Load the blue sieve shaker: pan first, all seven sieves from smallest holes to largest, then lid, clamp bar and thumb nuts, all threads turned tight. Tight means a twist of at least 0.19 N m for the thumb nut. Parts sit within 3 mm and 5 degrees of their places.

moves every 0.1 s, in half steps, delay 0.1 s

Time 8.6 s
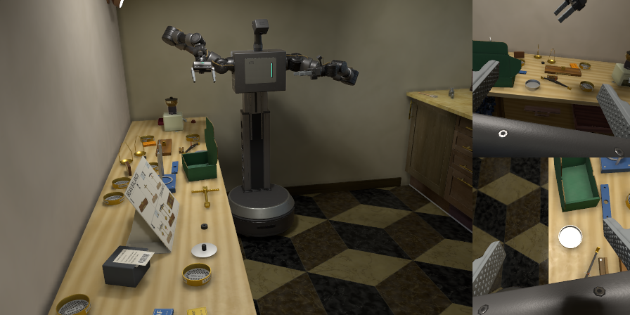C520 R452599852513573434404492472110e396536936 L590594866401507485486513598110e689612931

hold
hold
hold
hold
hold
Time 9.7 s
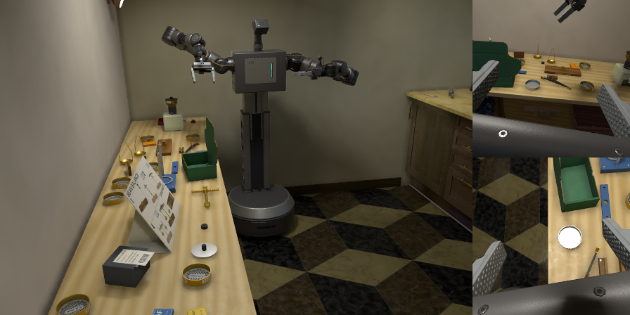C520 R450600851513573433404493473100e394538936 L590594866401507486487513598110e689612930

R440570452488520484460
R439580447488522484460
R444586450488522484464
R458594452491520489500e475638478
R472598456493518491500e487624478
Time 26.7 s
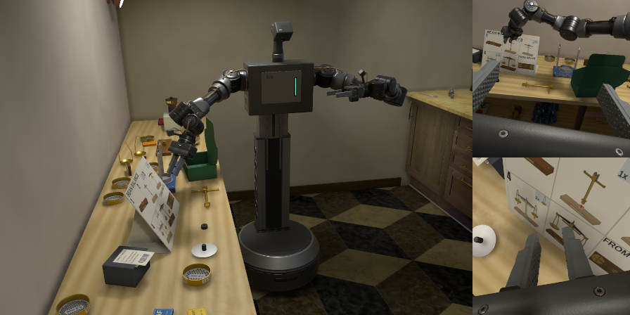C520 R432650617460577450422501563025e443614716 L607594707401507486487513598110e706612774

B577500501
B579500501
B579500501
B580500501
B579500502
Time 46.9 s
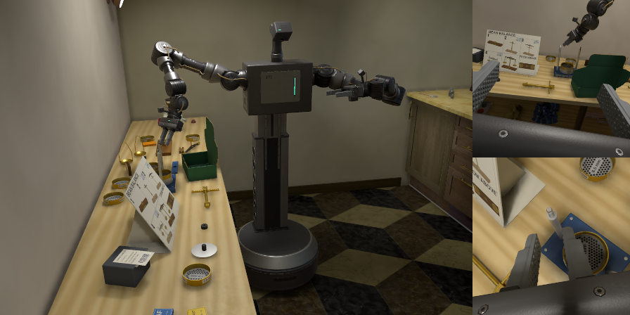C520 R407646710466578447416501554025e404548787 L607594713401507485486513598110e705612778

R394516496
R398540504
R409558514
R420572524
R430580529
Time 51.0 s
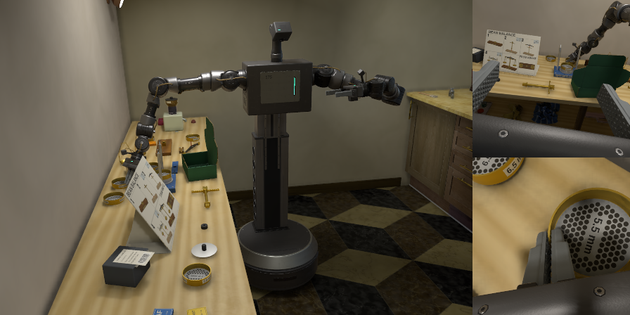C520 R356703719466578448416500555003e396592780 L607594713401507485486513598110e705612778

hold
R500478500
R500452500
R504420499
R512400498
R517388494
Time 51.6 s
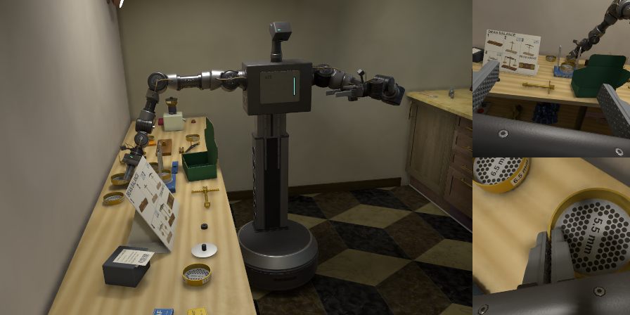C520 R356694719466579448416500555003e396584782 L606594713401507485486513598110e705612778

R519386494
R519388493
R517388492
R517388494
R519386494e525426536
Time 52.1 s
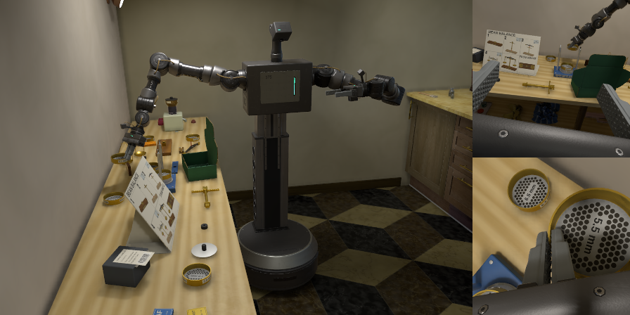C520 R360666718466579448416500555003e399561790 L607594713401507485486513598110e705612778

R523386495e530428534
R523386493
R527390494
R533392494
R545396496
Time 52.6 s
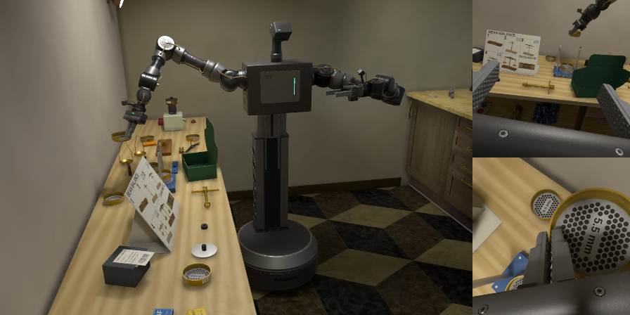C520 R366637717466579448416500555003e407542798 L607594713401507485486513598110e705612778

R559406498
R581434499
R599462497500498500500e533462512
R605478486e509492509
R602486475e497502495
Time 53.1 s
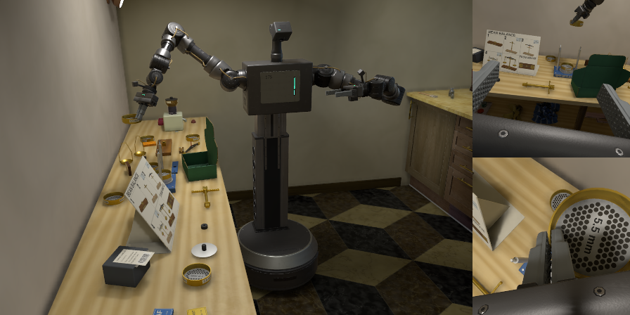C520 R383617716466578448416500555003e418527803 L607594713401507485486513598110e705612778

R590522478e488510470
R576562488
R569590497
R562596502
R554598505
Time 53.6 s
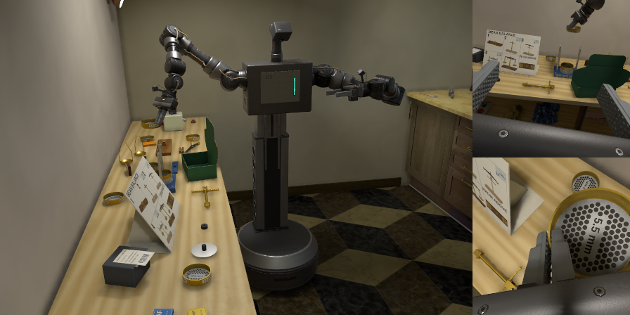C520 R406626712466578448416499554003e415531794 L607594713401507485486513598110e705612778

R552600507e466564423
R550604507e469572415
R548604506e471586417
R542606506e467608431
R532604504e466622455
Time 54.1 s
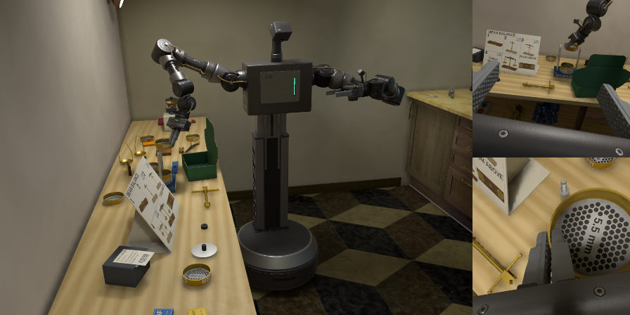C520 R419652713466578448416500554003e406549774 L607594713401507485486513598110e705612778

R505600505e464620499
R480592501e470596528
R456572496
R443550492
R446530493
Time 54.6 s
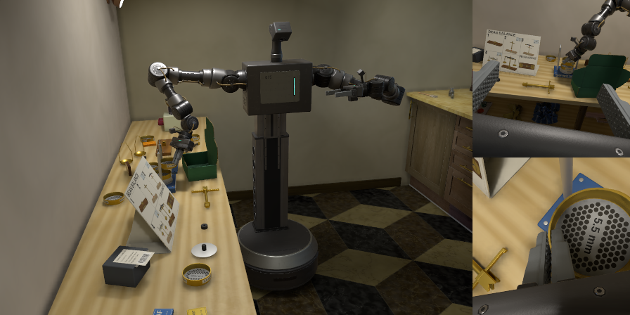C520 R418677714466579448416500555003e399575773 L606594713401507485486513598110e705612778

R460518495
R478510497
hold
hold
hold
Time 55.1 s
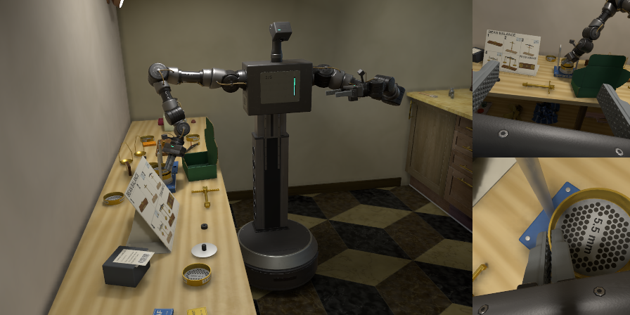C520 R409682712466579448416500554003e398575774 L607594713401507485486513598110e705612778

hold
hold
R501502504498500500500
R501506506
R501510506498500498500
R502510502
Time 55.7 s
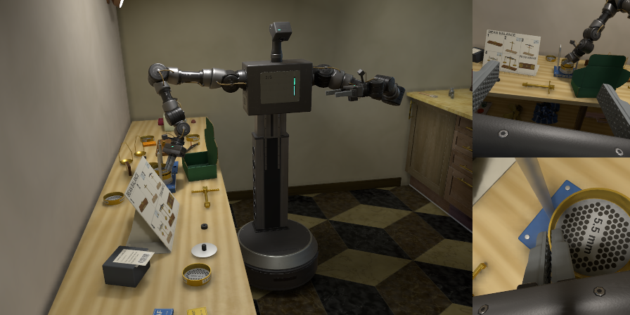C520 R410683713467578447416501554003e398575774 L607594713401507485486513598110e705612778

R502510500
R500508500
hold
R500502502
hold
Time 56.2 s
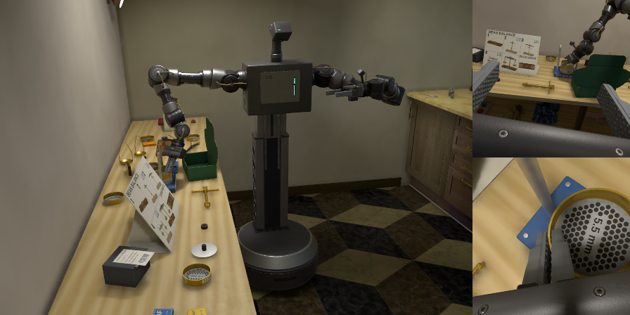C520 R410685713467578447416502554003e398577774 L607594713401507485486513598110e705612778

hold
R500500500500500500522
hold
hold
hold
hold
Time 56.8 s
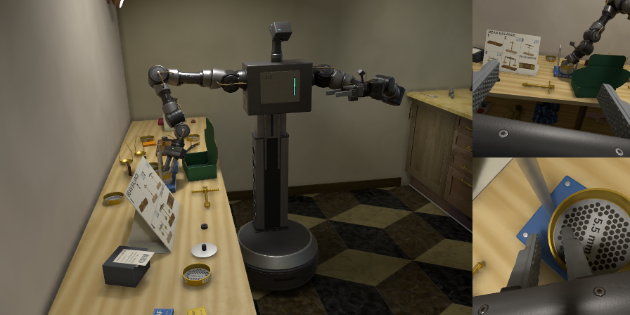C520 R410685713467578447416502554025e398578774 L607594713401507485486513598110e705612778

hold
R500478500
R501460506500502500500
R505456535500512500500
R510470574500522500500
R511488598500532500500
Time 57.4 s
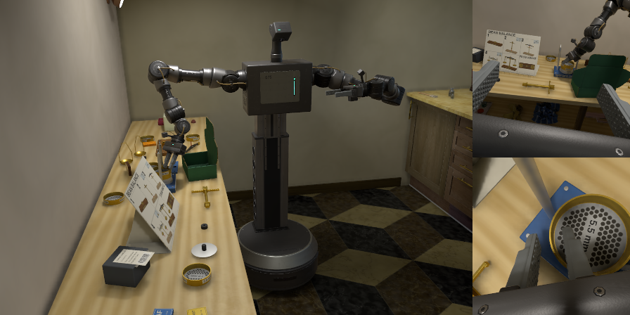C520 R410679716466578448418502557025e399571774 L607594713401507485486513598110e705612778

R504504605502536500500
R489510599502538500500
R471510593500538500500
R458508585500538500500
R451508582502538500500
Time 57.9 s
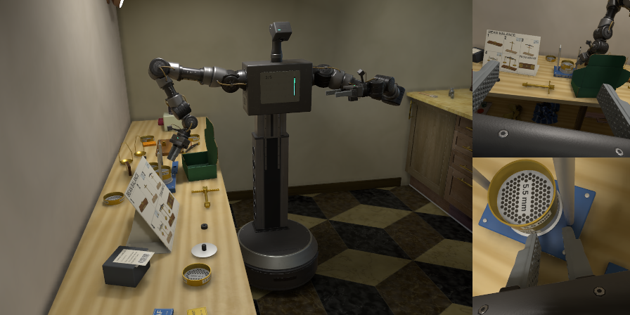C520 R409679741452579461439502579025e400568774 L607594713401507485486513598110e705612778

R445508579502538500500
R439506575502536500500
R440504569500534500500e511484477
R443504561500530500500e509488479
R453504548502526500500e506492485
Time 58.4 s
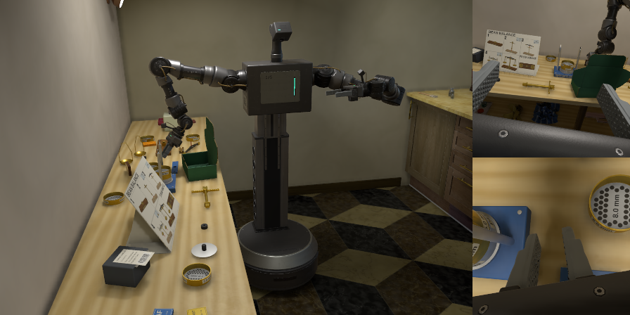C520 R396680760442579479468501595025e402564770 L607594713401507485486513598110e705612778

R465502536502520500500e503494492
R479500519
R493498507500504500500
hold
hold
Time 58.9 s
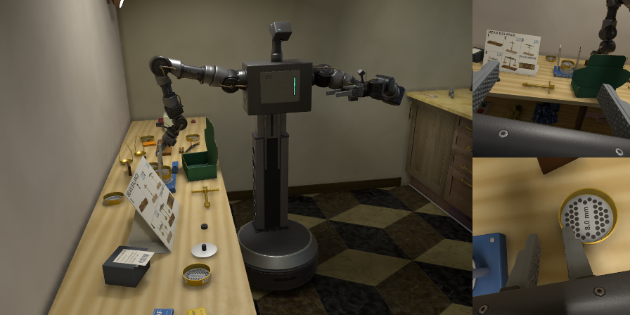C520 R388681768440579488482501598025e403562768 L607594713401507485486513598110e705612778

R500500500 B499500500
B494500500
B485500499
B473500499
B461500499
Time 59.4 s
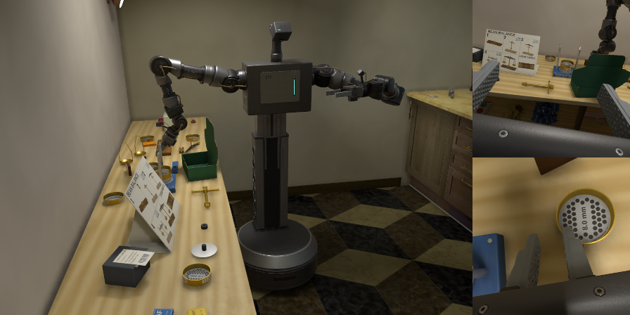C520 R388681769440579488482501598025e402562770 L607595714401507485486512598110e705612781

B452500499
B444500498
B438500498
B433500497
B430500497
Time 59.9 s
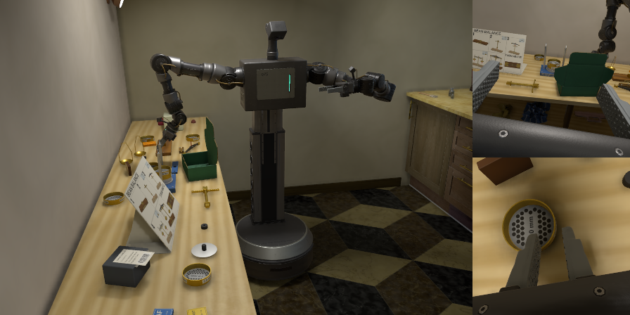C520 R384681796440579488482501598025e399562796 L603594740401507485486513598110e701612805

B429500497
B432500498
B435500498
B439500498
B445500498
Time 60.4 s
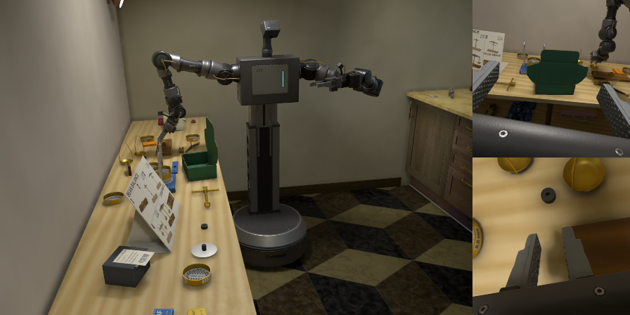C520 R379681833440579489483501599025e394562832 L597594775401507486487513598110e696612839

B454500498
B465500499
B476500499
B487500500
hold
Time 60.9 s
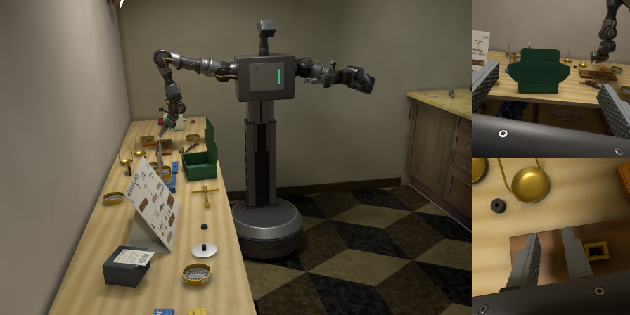C520 R376681856439579489483501599025e391562855 L594594797401507486487513598110e693612860

hold
hold
hold
hold
R488502515500508500500
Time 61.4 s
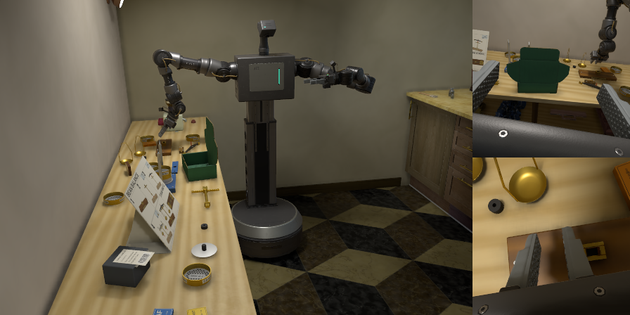C520 R376681856439579489484501599025e391562856 L594594797401507487487513598110e693612861

R476504529500518500500
R460506545500528500500
R450508558500534500500
R443508567500538500500
R442508569500538498500
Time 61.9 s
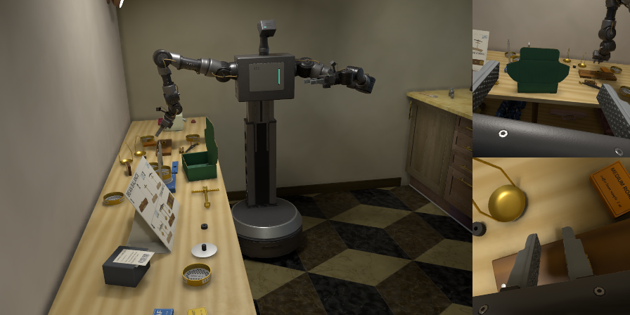C520 R369682864438579500501501600025e391563855 L594594797401507486487513598110e693612861

R440508571500540498500
R440508571502540498500
R440508571502540500500
R442508571500538500500
R444508571500540500500
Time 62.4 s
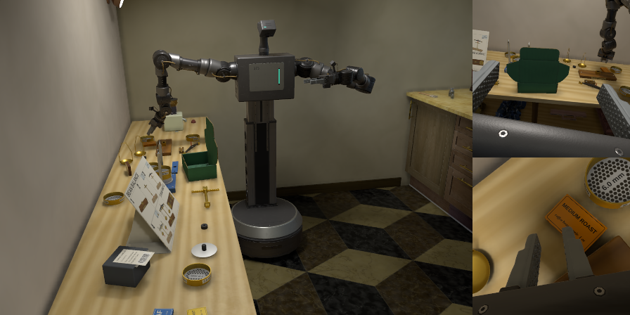C520 R353684882443579521535500594025e390565856 L594594797401507486487513598110e693612861

R446508567500538498500
R453508560500534498500
R461506551500528500500
R470504540500522500500
R478502527500516500500
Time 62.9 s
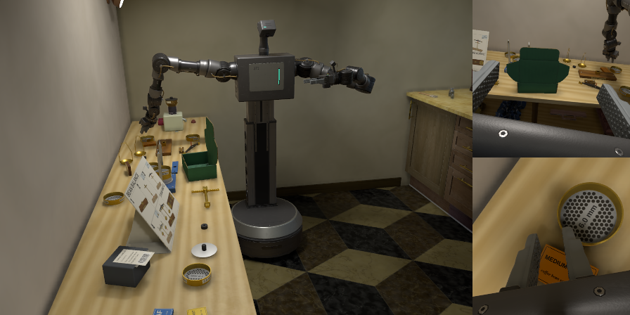C520 R341687899453580538563500578025e388571860 L594594797401507486487513598110e693612861

R488500515
R497500506502504500500
hold
R500500500500500500500
R500500500
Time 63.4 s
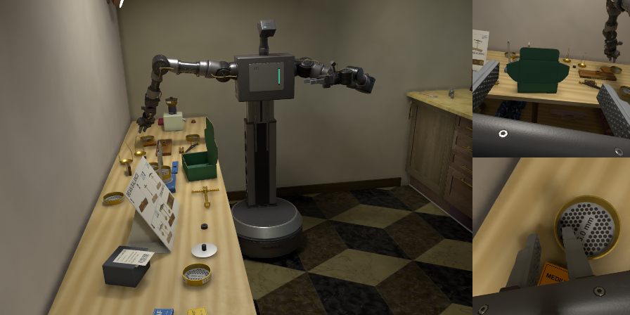C520 R338687903456580542569500573025e387573861 L594594797401507486487513598110e693612861

hold
hold
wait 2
R502500498
hold
hold
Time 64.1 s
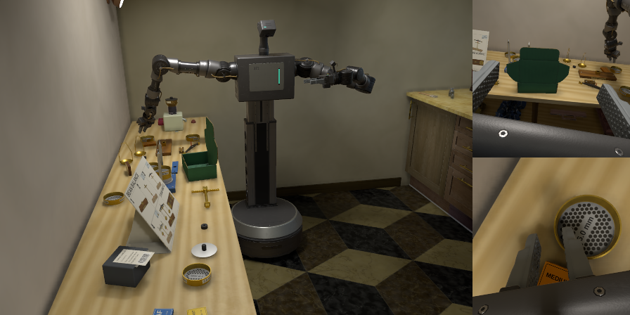C520 R338687902456580541569500573025e387573861 L594594797401507486487513598110e693612861

hold
R493512509
R486526516
R481540522
R481548522
R488550515500500502500
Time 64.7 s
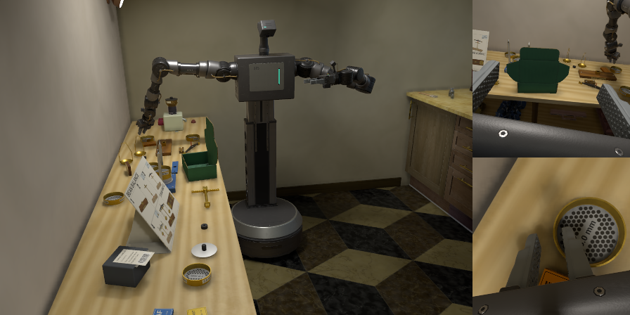C520 R336692905456580541569500573025e386578863 L594594797401507486487513598110e693612861

R495544505
R500534500
R500524500
R500512500
hold
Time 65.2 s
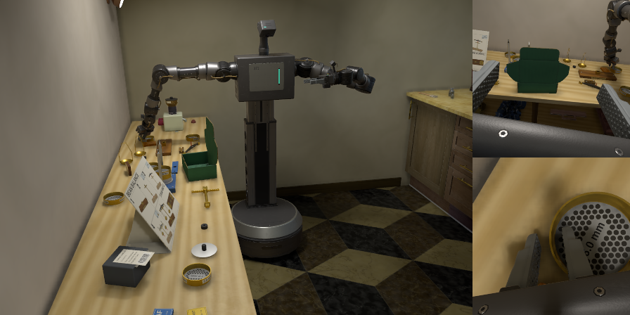C520 R334702907456580541569500573025e385588867 L594594797401507486487513598110e693612861

hold
R500500500500500500474
hold
hold
hold
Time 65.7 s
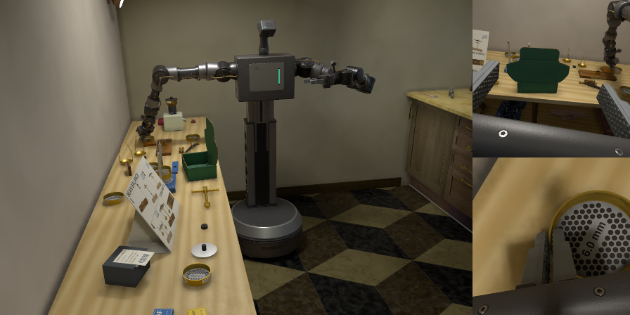C520 R334703907456580541569500573004e385588867 L594594797401507486487513598110e693612861

hold
hold
R502476500
R505452495500498500500
R526434475502492500500
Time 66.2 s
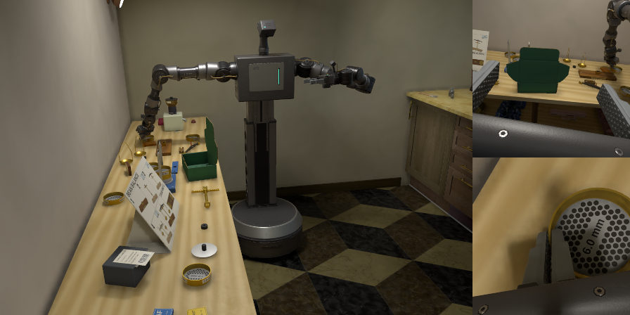C520 R334700907456580541569501573003e385587867 L594594797401507486487513598110e693612861

R551430452502484498500
R567430436500480498500
R572432431500478500500e526418459
R570438429500476500500e530426460
R571440425500474500500
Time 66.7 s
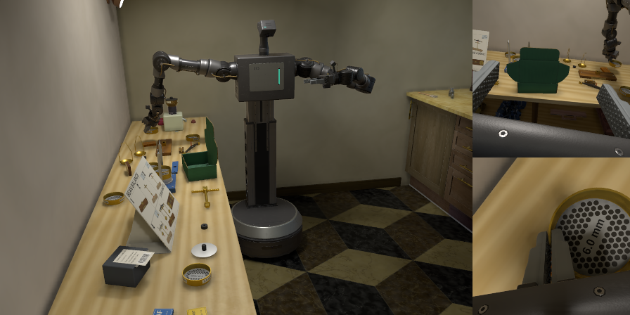C520 R348683893450579534557501582003e389567858 L594594797401507486487513598110e693612861

R568446418500472498500
R562448412502468498500
R557452407502466500500
R556456403500466500500
R554458398500464500500
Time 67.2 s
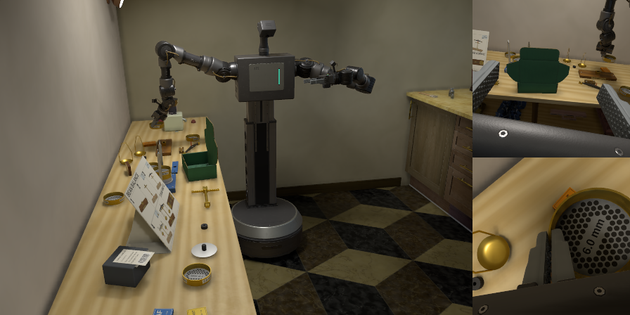C520 R364669871443579520532500595003e397551850 L594594797401507486487513598110e693612861

R552460396500464500500e537460463
R550462398500464500500e540462461
R551462394500462500500e541462463
R549462394500462498500e542462469
R547462391500462500500e544462472
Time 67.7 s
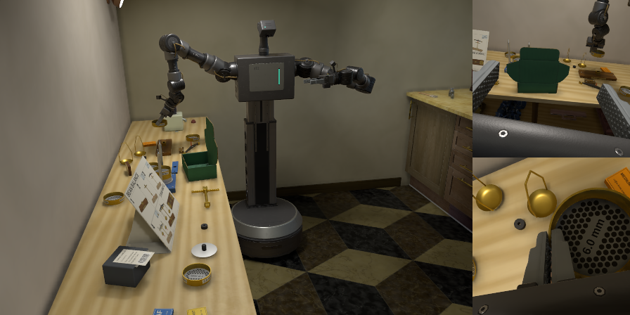C520 R377659844439580500500500600003e407541841 L594594797401507486487513598110e693612861

R547464391500460500500e530468490
R549466394500460500500e506480517
R547464391500460498500e497484526
R544468395500462498500e493492523
R540468398498464500500e492498517
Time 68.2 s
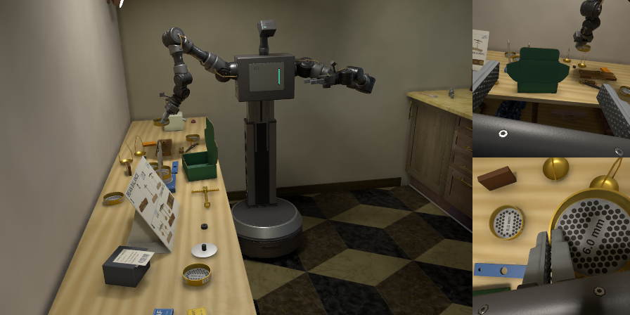C520 R389650816444580480466499594003e412534840 L594594797401507486487513598110e693612861

R539472406498466500500
R533474418500470500500
R527480433500476500500
R517488462500486500500
hold
